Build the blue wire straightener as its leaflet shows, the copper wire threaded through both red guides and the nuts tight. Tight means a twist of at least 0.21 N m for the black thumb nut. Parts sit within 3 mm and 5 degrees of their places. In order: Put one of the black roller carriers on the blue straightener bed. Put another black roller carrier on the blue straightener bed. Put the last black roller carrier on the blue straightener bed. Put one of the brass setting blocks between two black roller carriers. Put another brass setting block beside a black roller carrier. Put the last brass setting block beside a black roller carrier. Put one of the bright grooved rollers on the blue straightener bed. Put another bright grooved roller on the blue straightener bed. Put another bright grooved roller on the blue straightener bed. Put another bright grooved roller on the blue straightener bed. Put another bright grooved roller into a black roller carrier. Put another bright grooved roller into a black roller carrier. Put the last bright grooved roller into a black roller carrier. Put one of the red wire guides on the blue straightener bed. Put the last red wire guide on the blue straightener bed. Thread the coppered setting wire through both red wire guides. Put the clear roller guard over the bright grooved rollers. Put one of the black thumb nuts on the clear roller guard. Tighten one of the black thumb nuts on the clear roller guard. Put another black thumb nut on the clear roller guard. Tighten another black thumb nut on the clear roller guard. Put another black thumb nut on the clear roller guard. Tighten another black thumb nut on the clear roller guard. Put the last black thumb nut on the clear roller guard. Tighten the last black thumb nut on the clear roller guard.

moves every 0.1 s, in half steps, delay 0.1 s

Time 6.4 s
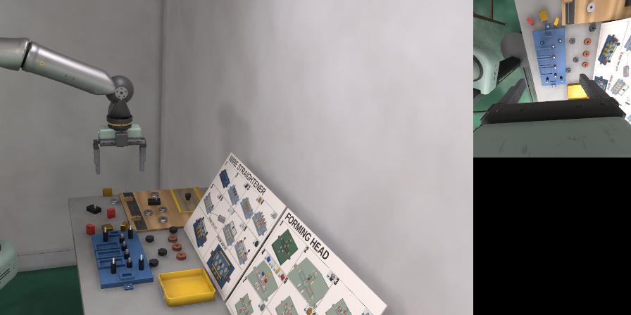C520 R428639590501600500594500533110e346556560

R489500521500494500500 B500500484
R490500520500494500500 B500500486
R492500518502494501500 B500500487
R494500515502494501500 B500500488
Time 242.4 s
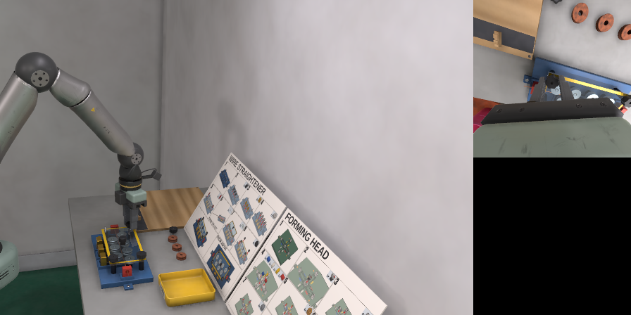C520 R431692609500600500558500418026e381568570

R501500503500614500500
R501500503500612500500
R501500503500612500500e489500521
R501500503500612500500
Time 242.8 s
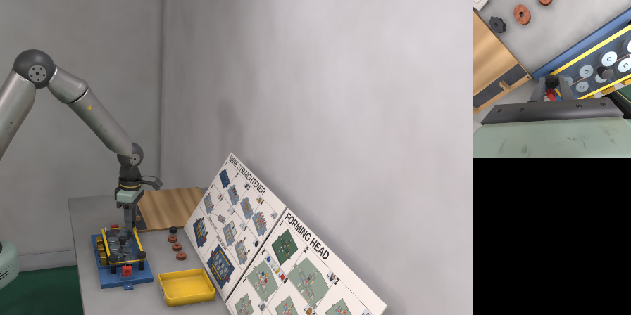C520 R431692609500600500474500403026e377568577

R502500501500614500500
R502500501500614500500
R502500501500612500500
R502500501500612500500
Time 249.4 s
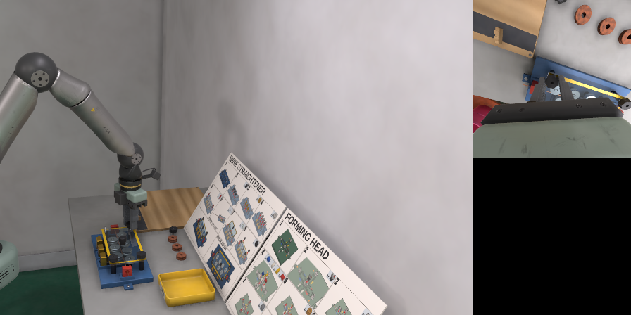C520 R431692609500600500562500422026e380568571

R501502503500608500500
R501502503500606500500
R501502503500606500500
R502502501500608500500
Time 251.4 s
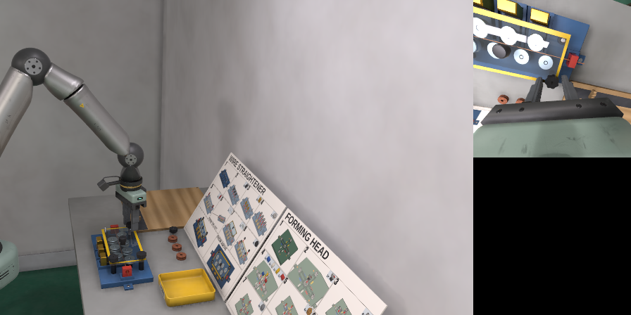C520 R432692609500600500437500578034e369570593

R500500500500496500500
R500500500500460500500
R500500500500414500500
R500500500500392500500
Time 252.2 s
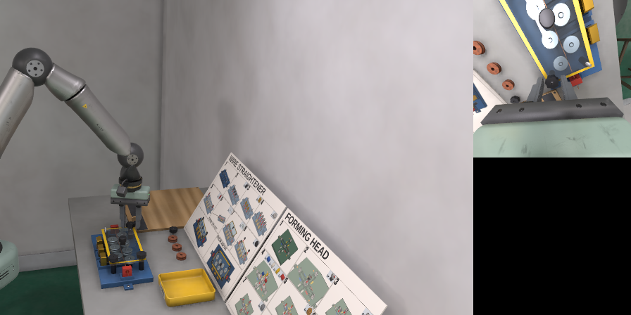C520 R431692609500600500400500490034e373568585

R499500502500388500500
R500500500502388501500
R500500500502386501500
R500500500500386500500
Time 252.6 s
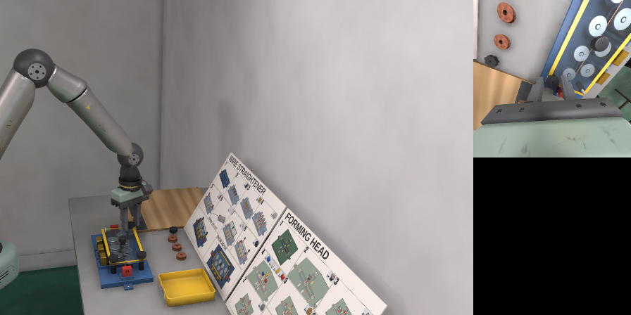C520 R432692609500600500443500417034e376568580

R500500500500388500500e519502471
R500500500500388500500
R501500498500388500500
R498500499500388500500
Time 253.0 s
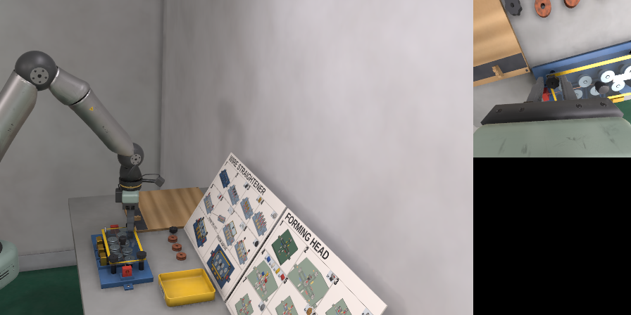C520 R432692609500600501527501404034e379568573

R500500500500386500500
R500500500500386500500
R500500500500388500500e520508467
R501500498500388500500
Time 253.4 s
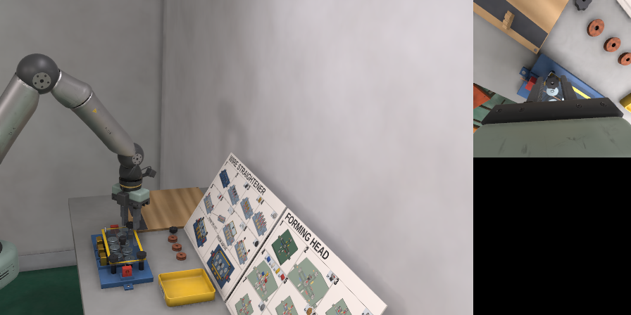C520 R431692609500600500592500460034e383569568

R501500498500388500500
R499502502500386500500
R500500500500390500478
R500500500500428500500
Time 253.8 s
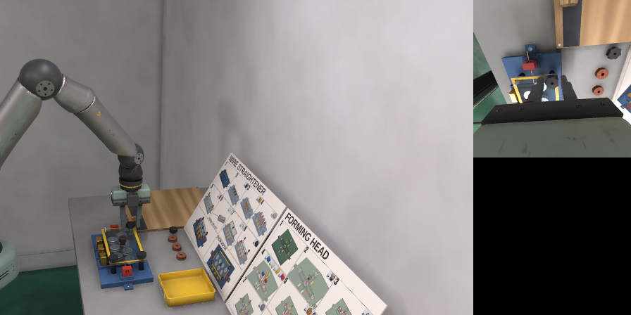C520 R431692609500600500590500545034e387571561

R500500500500472500500
hold
R500500500500502500494
R500500500500520500500
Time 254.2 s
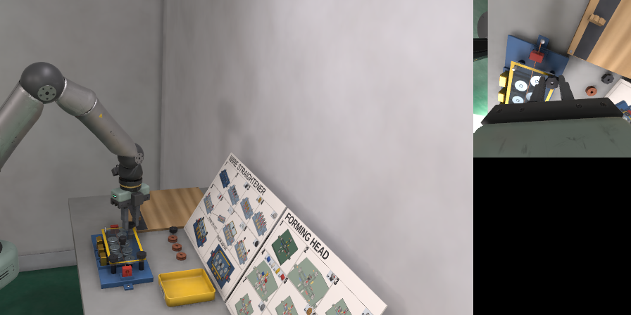C520 R431692609500600499570501571026e388572558

R500500500500542500500
R500500500500566500500e490496513
R500500500500588500500
R500500500500600500500
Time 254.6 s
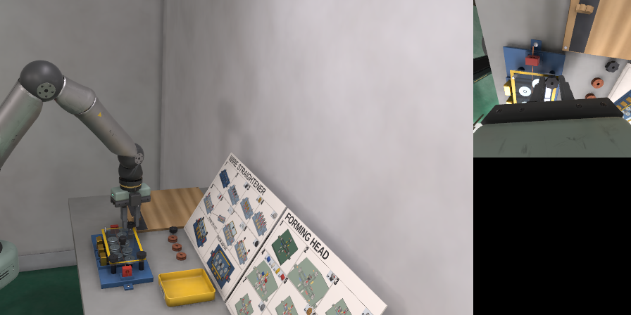C520 R431692609500600500588501547026e387571560

R500500500500602500500
R500500500500602500500
R500500500500602500500
R500500500500602500500
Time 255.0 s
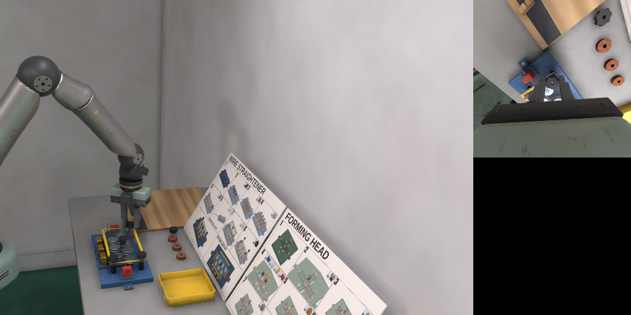C520 R432692609500600500596501471026e383570567

R500500500500600500500e489496521
R500500500500600500500
R499500502500602500500
R499500502500602500500
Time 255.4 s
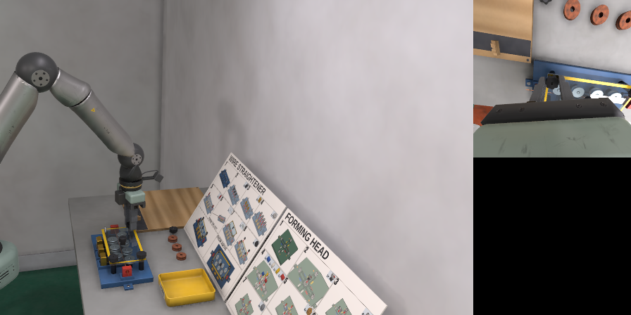C520 R432692609500600501547501412026e380568572

R499500502500602500500
R499500502499602502500
R499500502499602502500e492500520
R499500502500602500500
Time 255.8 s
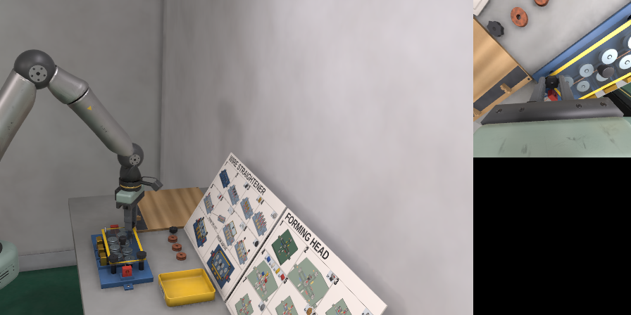C520 R432692609500600501470501405026e377568578

R499500502500598500500
R499500502500566500500
R499500502500526500500
hold
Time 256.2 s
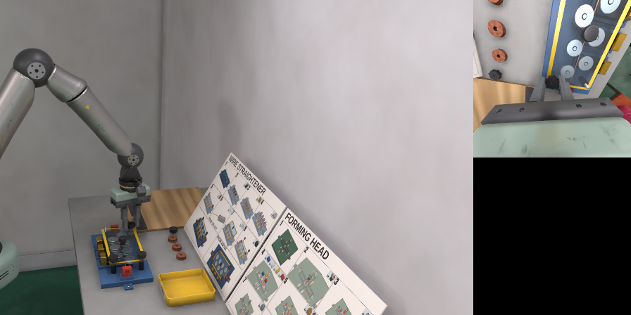C520 R432692609500600501417500444026e375568582

hold
R499500502500526500500
R499500502500554500500
R499500502500564500500
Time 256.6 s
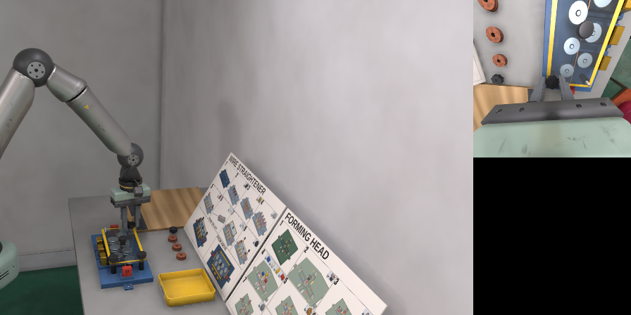C520 R432692609500600501411501454026e374568583

R501500503500566500500
R501500503500566500500
R501500503500566500500e495502511
R501500503500566500500
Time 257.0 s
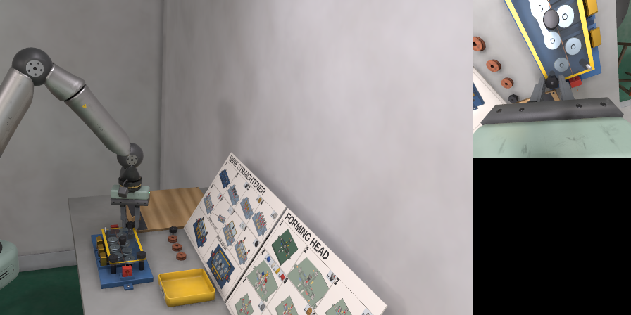C520 R432692609501600500400501502026e372568587

R501500503500566500500
R502500501500568500500
R501500498500564500500
R500500500500538500504
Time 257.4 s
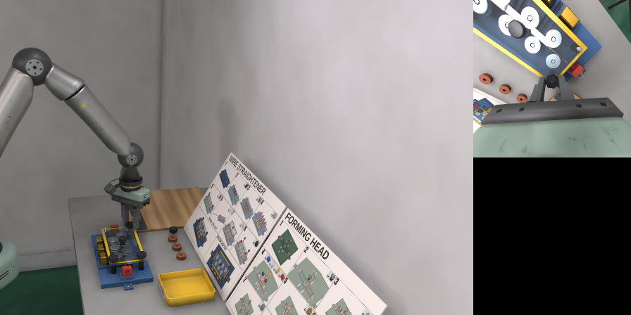C520 R432692609500600500414500550027e371569590

R500500500500512500500
R500500500500502500504
hold
hold
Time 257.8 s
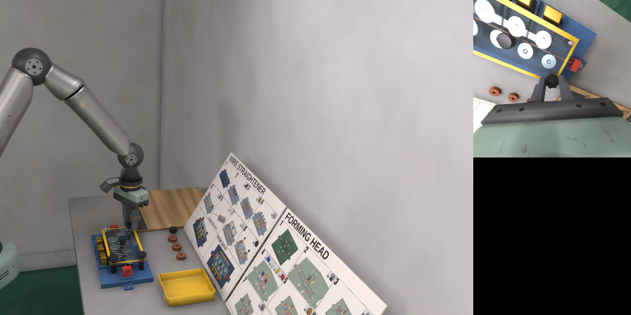C520 R432692609500600500424500565025e370569591

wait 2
R498500499500498500515
R498500499500498500509
R500500500
hold
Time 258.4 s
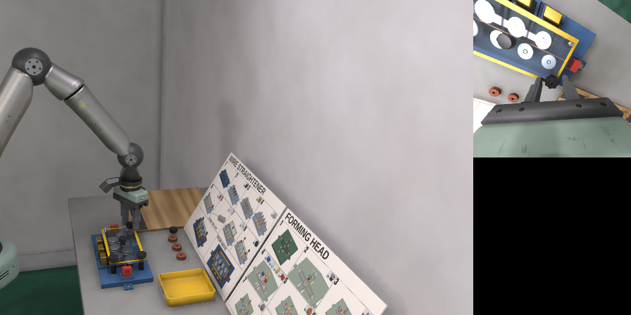C520 R431692609500600500424500565040e370569591

R500500500500478500500
R500500500500438500500
R500500500500412500500
R500500500500406500500
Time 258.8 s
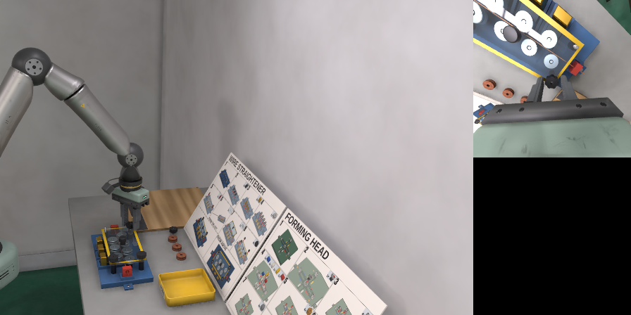C520 R432692609500600500411500546034e371569590

R500500500500404500500
R500500500500404500500e514498471
R500500500500404500500
R500500500500404500500
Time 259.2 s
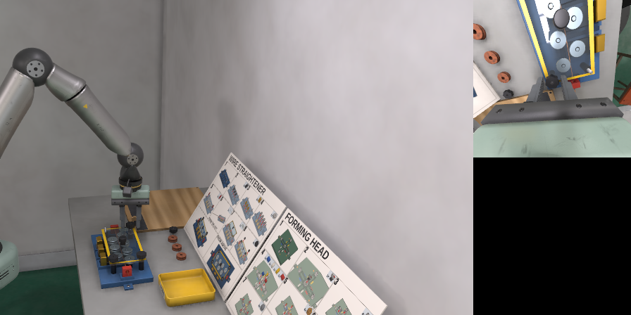C520 R431692609500600500404500474034e373568584

R499500502500426500478
R500500500500466500500
hold
hold
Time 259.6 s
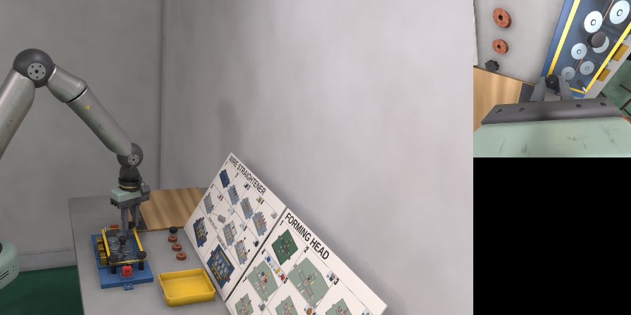C520 R431692609500600500430500429025e375568581

R502500501500500500495
hold
hold
hold
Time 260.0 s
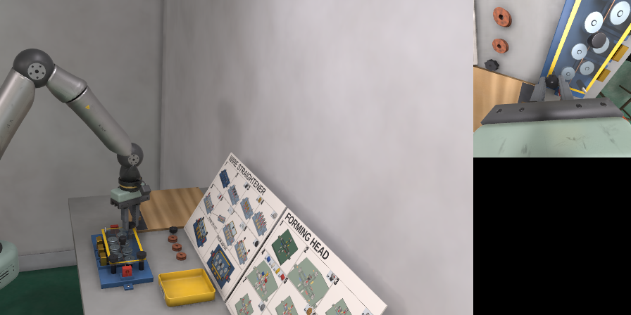C520 R431692609500600500430500429025e375568581

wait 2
R502500501502530501500
R502500501500560500500
R502500501500572500500
R502500501500570500500
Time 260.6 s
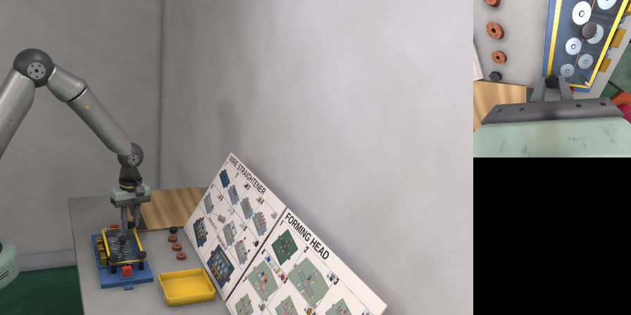C520 R431692609500600500413500450026e374568582

R502500501500546500500
hold
hold
R502500501501502498514
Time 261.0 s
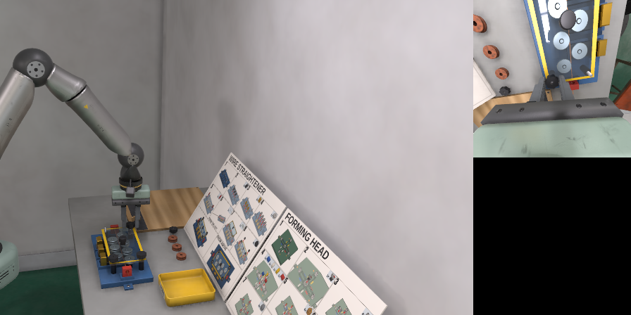C520 R431692609500600500403500474027e373568585

R502500501501502498509
hold
hold
R498496499
